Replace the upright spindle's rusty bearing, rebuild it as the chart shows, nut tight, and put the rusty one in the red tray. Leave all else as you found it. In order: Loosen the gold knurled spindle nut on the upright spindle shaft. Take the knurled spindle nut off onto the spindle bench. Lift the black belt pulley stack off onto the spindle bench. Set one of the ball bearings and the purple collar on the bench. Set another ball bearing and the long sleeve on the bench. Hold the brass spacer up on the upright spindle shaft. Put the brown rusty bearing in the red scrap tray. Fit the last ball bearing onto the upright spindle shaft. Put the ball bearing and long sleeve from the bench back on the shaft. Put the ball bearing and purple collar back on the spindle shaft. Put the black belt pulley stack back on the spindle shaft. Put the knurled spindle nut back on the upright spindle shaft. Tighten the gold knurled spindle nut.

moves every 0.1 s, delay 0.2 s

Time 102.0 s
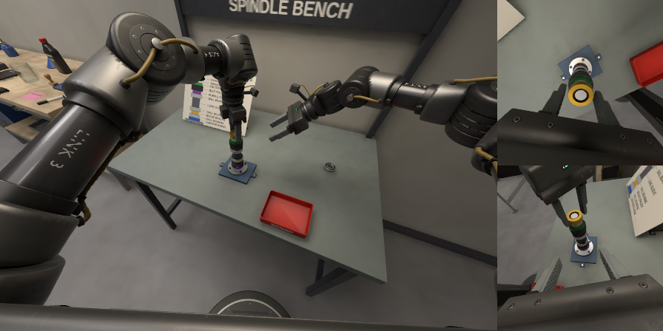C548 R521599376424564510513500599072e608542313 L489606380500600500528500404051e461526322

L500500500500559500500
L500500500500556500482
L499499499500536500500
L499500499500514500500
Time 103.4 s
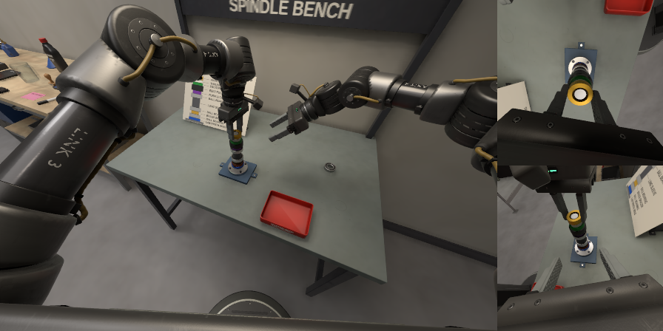C548 R521600376424564510513500599072e608542313 L489606380500600500454500411042e461525321

L501499501500440500500e503511502
L501499501500440500500e502503500
L501499502500439500500e501502500
L501499502501440500500e501500500
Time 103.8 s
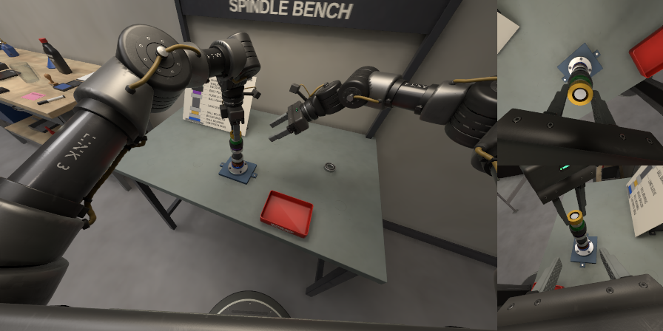C548 R521599376424564510513500599072e608542313 L489606380500600500535500406042e462530323

L501499502501440500500e500499500
L500499502500440500500e500501500
L500499502500439500500e501502500
L500499502501439500500e501500500
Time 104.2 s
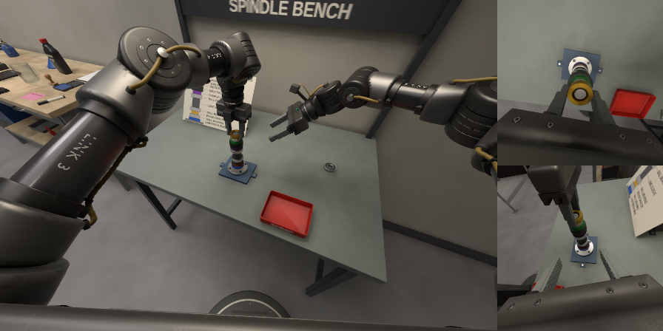C548 R521600376424564510513500599072e608543313 L489606380500600500597500474042e463530323

L500499503501440500500e500499500
L500499502500440500500e502497499
L499499502500440501500e501498499
L499499502500440501500e501499499
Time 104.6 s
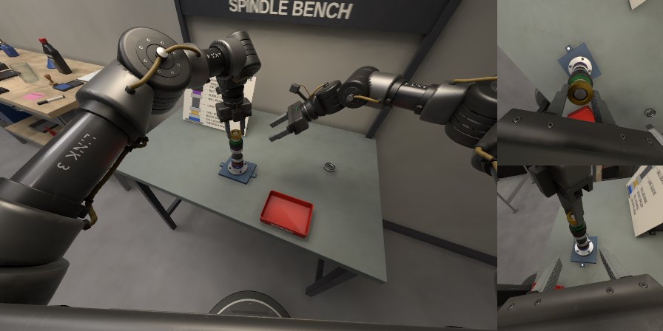C548 R521599376424564510513500599072e608543313 L490606380500600500583500556042e462530323

L499499502500440501500e501499499
L499499502500440501500e503500499
L499499502500439501500e502503500
L499499501500440501500e502502500
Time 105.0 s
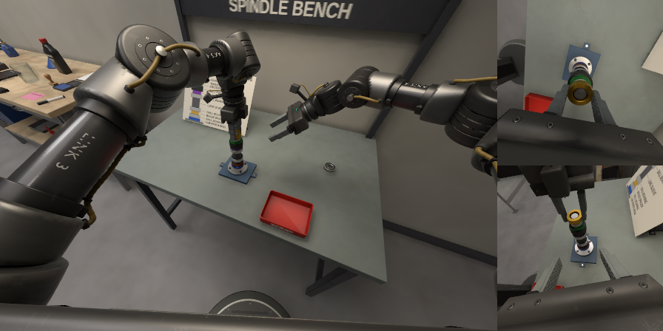C548 R521599376424564510513500599072e608542313 L490606380501600500525500597042e462530323

L499499501500439500500e501500500
L499499501500439500500e501501500
L499499501500440500500e502499499
L499499500500440500500e501501500
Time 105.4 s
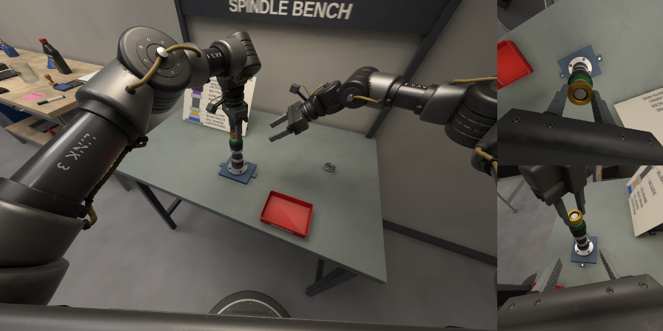C548 R521600376424564510513500599072e608543313 L489606380500600500443500582042e462530323

L499499500500444500500e501500500
L499499500500460500500
L500499500500479500510
L500499500500492500509
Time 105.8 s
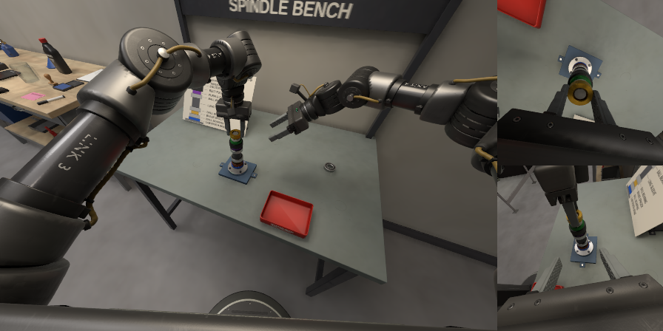C548 R521600376424564510513500599072e608543313 L489606380500600500400500506042e463531322

L500499500500502500500
L500500500500523500500
L500500500500545500500
L500500499500556500500
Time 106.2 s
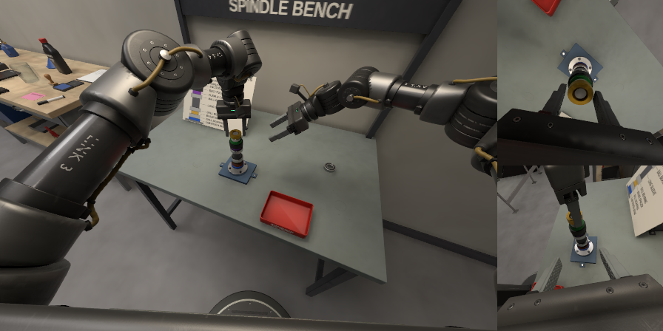C548 R521600376424564510513500599072e608543313 L489606380500600500400500496051e463531323

L499500499500558500500
L499499500500557500500e498495499
L500500500500557500500e500501500
L501500500500558500500e501502500
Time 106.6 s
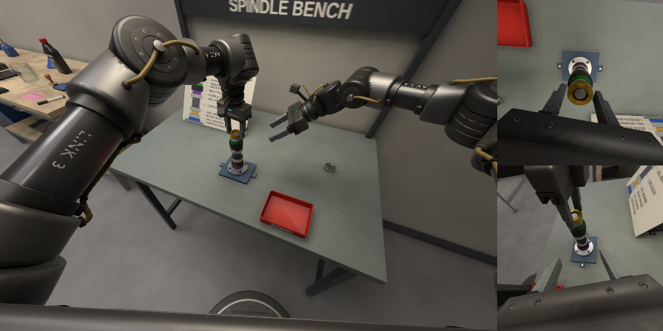C548 R521600376424564510513500599072e608543313 L489606380500600500422500563051e461526322

L500500500500558500500e500500500
L500499500500558500500e500500500
L499500499500558500500e500499500
L500500499500558500500e500500500
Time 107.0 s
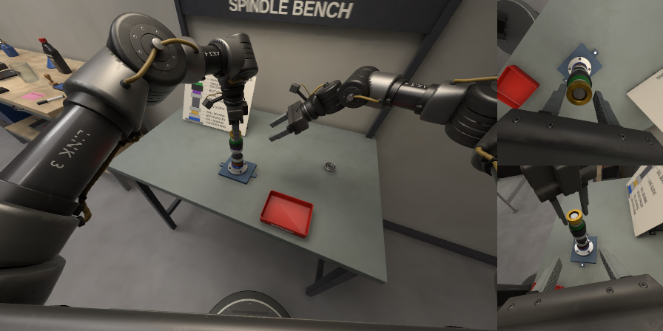C548 R521599376424564510513500599072e608542313 L489606380500600500494500600051e461526322

L500500500500558500500e500499500
L500500500500557500500e501500500
L500500500500558500500e500500500
L500499500500558500500e500500500
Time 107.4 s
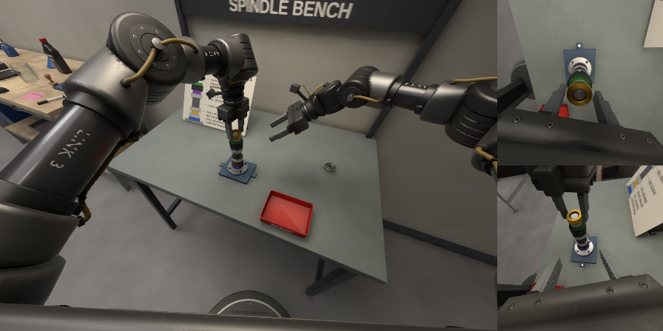C548 R521599376424564510513500599072e608542313 L489606380500600500569500572051e461526322

L500499500500558500500e500500500
L500500500500558500500e499500500
L500500500500554500482e499501500
L500500500500536500500
